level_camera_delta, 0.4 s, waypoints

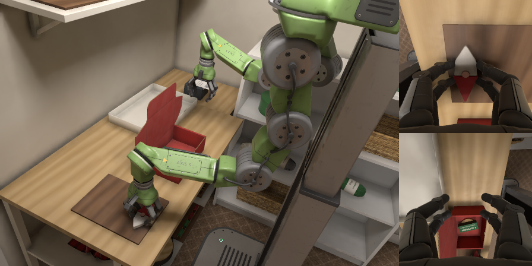R 91 652 1184, 0 100 0, 91 0 -42, 59, tips 18 -38 147, 18 38 146, -18 38 146, -18 -38 146. L -86 821 634, 0 100 0, -90 0 43, 37, tips 19 26 146, 18 -27 146, -18 -28 146, -18 28 146. Base. Camera 854, 8 59 81, 99 -13 0

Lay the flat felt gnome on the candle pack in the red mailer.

R500500500500500500501t500500500i500500500m500500500r500500500 L515437552500497499485t500495499i500510498m500511498r500488497 B500500500
